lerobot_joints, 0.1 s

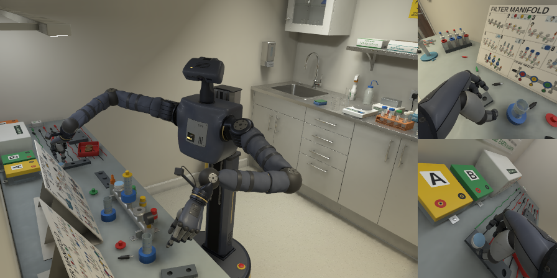R joints 111 69 -122 91 -119 88 -71, 513 -558 61, 0 -2 -100, 7 -100 2, 31, tips 15 15 124, 15 78 125, 6 44 74, -10 40 66, -21 39 59. L joints 59 65 -54 106 48 -63 92, 622 329 114, 35 -42 -84, -77 -64 0, 32, tips 15 -15 124, 15 -79 126, 7 -43 74, -10 -40 66, -21 -39 59. Torso joints 636. Base. Camera 1217 929 793, -73 -57 -38, -63 78 4
{"right_j1.pos": 110.5, "right_j2.pos": 69.5, "right_j3.pos": -122.5, "right_j4.pos": 90.7, "right_j5.pos": -119.4, "right_j6.pos": 88.2, "right_j7.pos": -71.0, "right_grip.pos": 32, "right_thumb_x.pos": 15.2, "right_thumb_y.pos": 15.0, "right_thumb_z.pos": 124.5, "right_index_x.pos": 14.9, "right_index_y.pos": 78.4, "right_index_z.pos": 125.4, "right_middle_x.pos": 6.4, "right_middle_y.pos": 43.8, "right_middle_z.pos": 74.0, "right_ring_x.pos": -9.9, "right_ring_y.pos": 40.3, "right_ring_z.pos": 66.3, "right_little_x.pos": -21.3, "right_little_y.pos": 38.7, "right_little_z.pos": 59.4, "left_j1.pos": 59.0, "left_j2.pos": 65.3, "left_j3.pos": -54.2, "left_j4.pos": 106.2, "left_j5.pos": 47.9, "left_j6.pos": -63.4, "left_j7.pos": 91.9, "left_grip.pos": 33, "left_thumb_x.pos": 15.1, "left_thumb_y.pos": -14.5, "left_thumb_z.pos": 124.4, "left_index_x.pos": 14.6, "left_index_y.pos": -79.1, "left_index_z.pos": 125.6, "left_middle_x.pos": 6.7, "left_middle_y.pos": -43.1, "left_middle_z.pos": 74.0, "left_ring_x.pos": -10.1, "left_ring_y.pos": -40.1, "left_ring_z.pos": 65.9, "left_little_x.pos": -21.2, "left_little_y.pos": -38.8, "left_little_z.pos": 59.4, "t1.pos": 636.1, "forward.pos": 0.0, "left.pos": 0.0, "turn_left.pos": 0.0}

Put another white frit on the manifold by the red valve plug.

{"right_j1.pos": 109.9, "right_j2.pos": 69.4, "right_j3.pos": -122.6, "right_j4.pos": 90.5, "right_j5.pos": -119.6, "right_j6.pos": 87.5, "right_j7.pos": -70.7, "right_grip.pos": 33, "right_thumb_x.pos": 14.5, "right_thumb_y.pos": 14.6, "right_thumb_z.pos": 124.5, "right_index_x.pos": 15.0, "right_index_y.pos": 78.6, "right_index_z.pos": 125.4, "right_middle_x.pos": 6.4, "right_middle_y.pos": 43.8, "right_middle_z.pos": 74.0, "right_ring_x.pos": -10.0, "right_ring_y.pos": 40.3, "right_ring_z.pos": 65.4, "right_little_x.pos": -21.1, "right_little_y.pos": 38.6, "right_little_z.pos": 59.3, "left_j1.pos": 59.0, "left_j2.pos": 65.3, "left_j3.pos": -54.2, "left_j4.pos": 106.2, "left_j5.pos": 47.9, "left_j6.pos": -63.5, "left_j7.pos": 91.9, "left_grip.pos": 33, "left_thumb_x.pos": 15.3, "left_thumb_y.pos": -14.6, "left_thumb_z.pos": 124.5, "left_index_x.pos": 14.6, "left_index_y.pos": -79.2, "left_index_z.pos": 125.6, "left_middle_x.pos": 6.7, "left_middle_y.pos": -43.1, "left_middle_z.pos": 74.1, "left_ring_x.pos": -10.2, "left_ring_y.pos": -39.9, "left_ring_z.pos": 65.9, "left_little_x.pos": -20.9, "left_little_y.pos": -38.8, "left_little_z.pos": 59.5, "t1.pos": 636.1, "forward.pos": 0.1, "left.pos": 0.0, "turn_left.pos": 0.0}
